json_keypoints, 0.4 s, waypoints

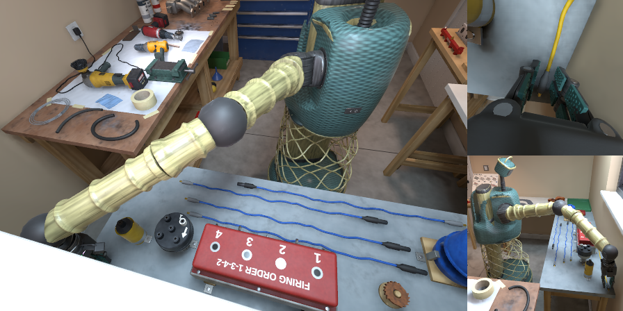R 727 -916 841, 11 -2 -99, 96 -25 12, 30. Base. Camera 868 -440 1536, -61 -6 -79, 1 100 -8
{"arm": {"points": [713.2, -913.0, 960.7, 702.9, -909.5, 838.6, 750.9, -922.2, 844.4]}, "base": [0.0, 0.0, 0.000]}

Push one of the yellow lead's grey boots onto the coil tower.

{"arm": {"points": [713.2, -909.5, 964.1, 717.5, -910.6, 843.8, 736.7, -915.6, 846.2]}}
